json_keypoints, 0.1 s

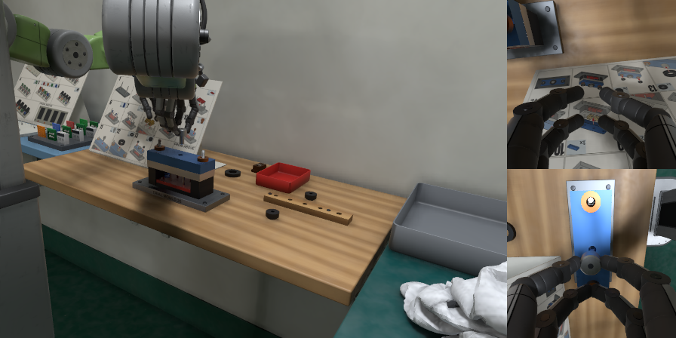R 399 55 169, 0 0 -100, -100 0 0, 18, tips 18 -17 146, 18 16 146, -18 5 146, -18 -5 145. L 505 217 164, 0 0 -100, 13 99 0, 16, tips 18 16 147, 18 -16 147, -18 -16 147, -18 16 146. Base. Camera -312 -575 388, 82 47 -32, 51 -86 7
{"right": {"points": [398.5, 55.1, 289.4, 417.5, 54.8, 169.4, 379.7, 54.9, 169.4], "thumb": [18.2, -17.3, 146.4], "index": [18.4, 16.5, 146.2], "middle": [-18.4, 4.8, 145.8], "ring": [-18.4, -5.5, 145.5]}, "left": {"points": [504.7, 217.1, 283.7, 507.3, 235.0, 163.7, 502.7, 199.2, 163.7], "thumb": [18.2, 15.8, 146.5], "index": [18.4, -16.3, 146.8], "middle": [-18.4, -16.0, 146.8], "ring": [-18.4, 15.9, 146.3]}, "base": [0.0, 0.0, 0.000]}

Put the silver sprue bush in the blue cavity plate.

{"right": {"points": [397.3, 59.1, 269.1, 409.2, 59.4, 149.1, 385.9, 59.5, 149.1], "thumb": [18.2, -0.6, 139.5], "index": [18.4, -6.2, 135.5], "middle": [-18.4, -15.9, 134.0], "ring": [-18.4, 15.3, 133.7]}, "left": {"points": [504.9, 217.3, 283.9, 507.4, 235.3, 163.9, 502.7, 199.3, 163.9], "index": [18.4, -16.8, 146.5], "middle": [-18.4, -16.7, 146.7], "ring": [-18.4, 15.8, 146.4]}, "base": [-0.1, -0.1, 0.000]}
